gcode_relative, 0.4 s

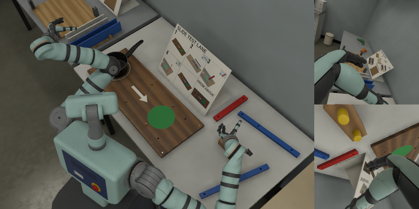R 513 -369 1003, 98 17 -7, -17 67 -73, 81, tips 13 -10 103, 20 89 104, 6 90 105. L 387 378 1354, 93 -17 -31, -16 -98 8, 81, tips 13 10 103, 18 -89 104, 3 -89 105. Base. Camera -210 -586 2259, 42 37 -83, 57 -82 -8

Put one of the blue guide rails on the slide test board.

T1 G91 G1 X-77.6 Y-78.4 Z-65.8 A21.0 B37.1 C-27.5 S80.6
